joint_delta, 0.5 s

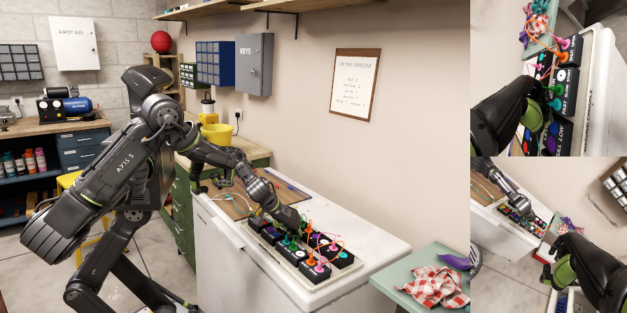R joints 73 97 -25 111 118 -96 -4, 290 -401 376, 0 0 -100, 87 50 0, 12, tips 18 28 106, 18 66 107, 6 44 74, -10 41 66, -22 39 59. L joints 73 -11 -84 67 32 -91 55, 520 -122 65, 5 33 -94, -97 25 4, 0, tips 13 -36 104, 20 -55 105, 6 -44 69, -10 -41 61, -21 -39 56. Torso joints 429. Base. Camera 340 -1010 686, 0 94 -34, 100 0 0

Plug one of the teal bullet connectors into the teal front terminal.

R501500503502501497503501i500500500m500500500r500500500l500500500 L541508481519555483512510t504508504i498489503m501500505r499499503l500500501 B500500500
